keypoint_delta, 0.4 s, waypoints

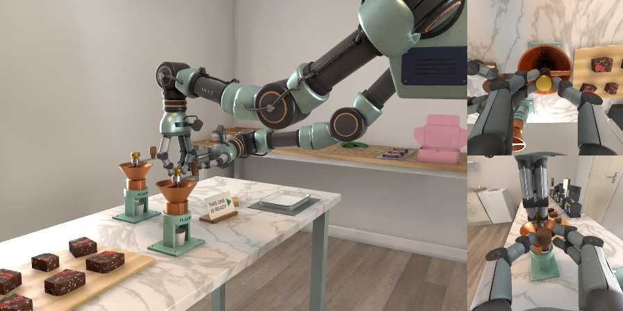R -101 216 1156, -63 17 -76, -77 0 63, 24, tips 0 -21 145, 12 19 147, -12 20 146. L -145 213 1077, 1 100 0, -59 0 -81, 17, tips 0 18 145, 12 -16 146, -12 -17 146. Base. Camera 422, 0 16 99, 100 -1 0

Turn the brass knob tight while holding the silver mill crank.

R500500500497500502504500497t500500500i500500500m500500501 L499499501499500530500500470t500476489i500518493m500519493 B500500500
